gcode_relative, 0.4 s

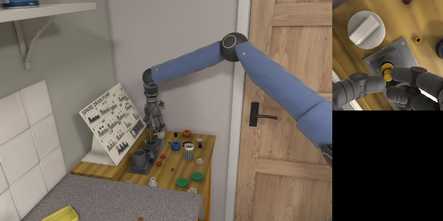R 611 -982 80, 0 1 -100, -55 84 0, 2, tips 0 -14 159, 15 13 161, -15 9 159. Base. Camera 701 365 795, -11 -91 -40, -99 14 -4

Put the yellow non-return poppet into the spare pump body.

G91 G1 X1.5 Y-0.1 Z-9.4 A-0.4 B-0.1 C0.0 S0.2
